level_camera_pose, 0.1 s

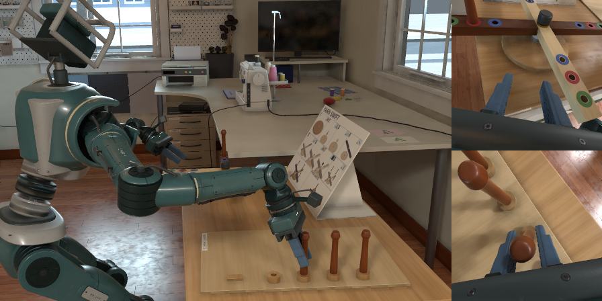R 174 561 1003, 38 91 -14, -33 -1 -94, 26. L -177 538 1706, 80 52 -30, -34 -1 -94, 40. Base. Camera 625, 0 29 96, 100 1 0
R543640501538591486467499406026 L456635677580552470466499406040 B500500500

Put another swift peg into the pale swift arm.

R543640501538591486467499406000
